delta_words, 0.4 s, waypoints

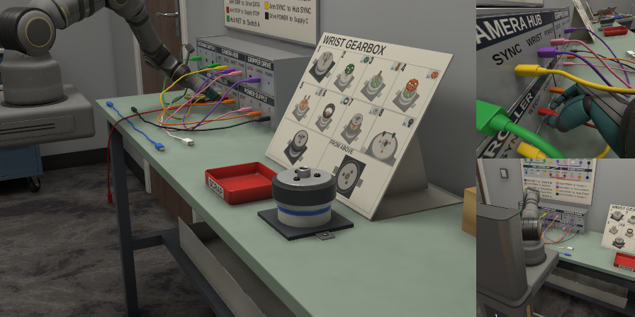R -70 385 1857, 68 61 42, 38 20 -90, 6, tips 13 27 103, 13 52 105, 6 38 53. Base. Camera 1224, -1 30 96, 100 4 0

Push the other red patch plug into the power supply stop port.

R left 159 up 24 near 22 tipnear 1 open 9t499494501i499505500m499499509 B500500500
